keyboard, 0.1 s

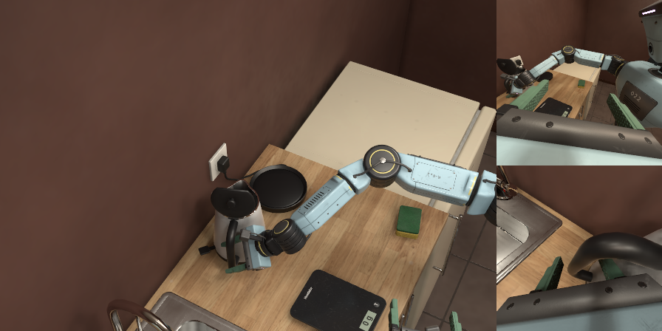R -112 1518 1040, -78 61 13, -16 -40 90, 63. L 304 1203 682, 13 25 96, 97 16 -17, 110. Camera 1619, -3 74 67, 100 4 0

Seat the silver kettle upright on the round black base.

R> x40
